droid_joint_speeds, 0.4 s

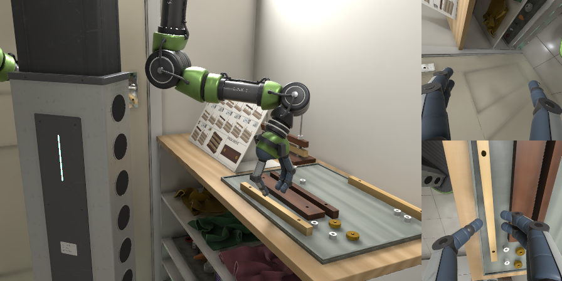R joints 90 -14 100 -25 -111 -48, 44 -469 69, 6 -7 -100, 69 -72 9, 31, tips 0 -24 145, 12 23 147, -12 24 147. L joints -9 -48 111 0 -53 -1, 236 193 66, 76 -13 -64, -63 11 -77, 126, tips 0 75 145, 12 -74 147, -12 -74 147. Torso joints 790. Base. Camera -929 -583 475, 92 27 -28, 29 -96 2

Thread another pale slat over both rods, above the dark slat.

[0.01, -0.01, 0.00, 0.01, 0.00, 0.01, 0.76, 0.000, 0.000, 0.000, 0.000, 0.000, 0.000, 0.000, 0.000, 0.000, 0.00, 0.00, 0.00, 0.00, 0.00, -0.01, 0.00, 0.000, 0.000, 0.000, 0.000, 0.000, 0.000, 0.000, 0.000, 0.000, 0.000, 0.000, 0.000, 0.000]
